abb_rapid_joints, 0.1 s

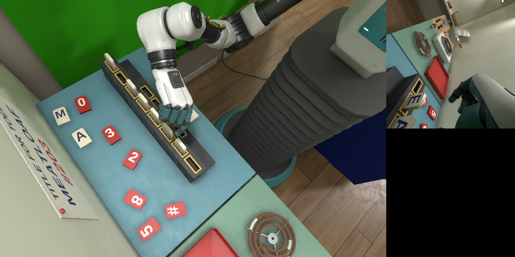R joints 33 21 103 70 -92 -73, 559 -182 199, 49 22 -84, -3 97 24, 30, tips 15 16 124, 15 78 126, 6 44 74, -10 40 66, -21 39 59. Torso joints 354. Base. Camera 712 -7 738, -32 -22 -92, -75 65 11
MoveAbsJ [32.9,20.7,102.5,70.2,-91.9,-73.3], vmax, fine, tool0;
g_MoveTo 29.9;
Set_thumb [15.4,16.0,124.2];
Set_index [15.4,78.2,125.8];
Set_middle [6.3,43.5,74.1];
Set_ring [-9.5,40.1,66.0];
Set_little [-21.0,39.0,59.4];
Set_torso [354.4];
Set_base [0.0,0.0,0.0];

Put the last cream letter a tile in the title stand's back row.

MoveAbsJ [32.9,20.9,102.3,70.4,-91.8,-73.6], vmax, fine, tool0;
g_MoveTo 30.2;
Set_thumb [15.4,15.8,124.3];
Set_index [15.4,78.9,125.8];
Set_middle [6.3,43.5,74.2];
Set_ring [-9.6,40.1,66.1];
Set_little [-20.9,38.9,59.3];
Set_base [1.1,-3.5,0.0];
